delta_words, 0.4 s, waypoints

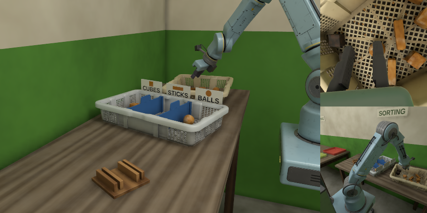R 174 253 1295, -46 79 41, 67 1 75, 29. Base. Camera 374, 0 30 95, 100 0 0

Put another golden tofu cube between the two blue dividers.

R right 31 down 59 away 50 tipaway 0 B500500500
